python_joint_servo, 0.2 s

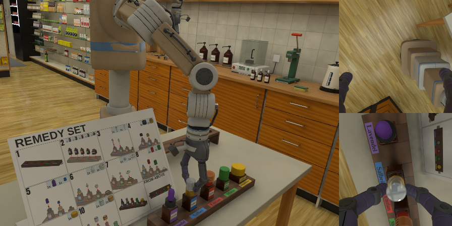R joints 61 90 -105 68 -47 15 -33, 164 -688 104, 0 0 -100, -30 96 0, 20, tips 0 -18 146, 0 19 146. L joints -26 146 35 115 -60 40 -114, 344 323 417, 0 0 -100, 0 -100 0, 126, tips 0 75 146, 0 -74 147. Torso joints 687. Base. Camera -81 -1322 547, 24 91 -33, 97 -23 6
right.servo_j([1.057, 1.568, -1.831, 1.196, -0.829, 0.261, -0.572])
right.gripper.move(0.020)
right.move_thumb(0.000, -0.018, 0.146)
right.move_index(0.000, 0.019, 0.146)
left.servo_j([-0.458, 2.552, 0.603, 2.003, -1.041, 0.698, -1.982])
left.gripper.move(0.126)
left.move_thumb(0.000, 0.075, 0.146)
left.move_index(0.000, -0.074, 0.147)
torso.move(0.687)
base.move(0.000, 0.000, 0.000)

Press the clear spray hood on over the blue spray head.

right.servo_j([1.057, 1.570, -1.832, 1.197, -0.828, 0.260, -0.572])
right.gripper.move(0.022)
right.move_thumb(0.000, -0.020, 0.146)
right.move_index(0.000, 0.021, 0.146)
left.servo_j([-0.457, 2.552, 0.604, 2.003, -1.041, 0.698, -1.981])
